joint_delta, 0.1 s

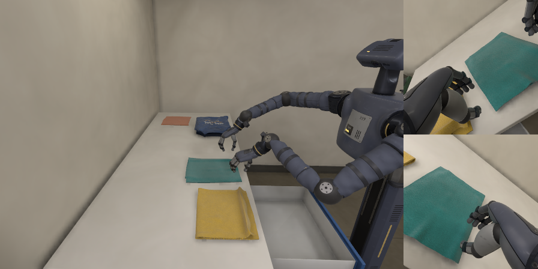R joints 75 60 -90 89 66 -42 38, 619 -328 894, -1 11 -99, 100 5 -1, 40, tips 15 19 124, 21 74 125, 4 74 125, -12 74 122, -27 77 109. L joints 48 3 -61 87 10 -77 59, 583 -95 897, 12 -14 -98, -98 12 -13, 40, tips 15 -20 124, 21 -74 125, 4 -75 125, -13 -75 121, -27 -77 109. Torso joints 709. Base. Camera 777 900 1487, 0 -93 -38, -100 0 0

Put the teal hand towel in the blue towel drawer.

R498502501492513507483501t500500500i500500500m500500500r500500500l500500500 L541458495406544518492500t500500500r500500500l500500500 B500500500
